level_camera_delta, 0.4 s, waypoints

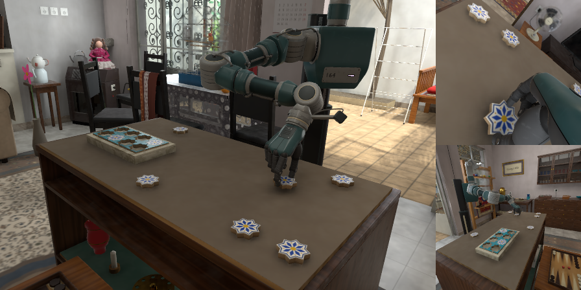R 184 368 788, 0 100 0, -70 0 -71, 30, tips 15 13 125, 15 73 125, 7 43 68, -10 40 61, -21 40 55. Base. Camera 1229, 1 33 94, 100 -3 0

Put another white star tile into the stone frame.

R444460536500504500485t500513499i501487498m500500497r500501496l500501497 B500500500
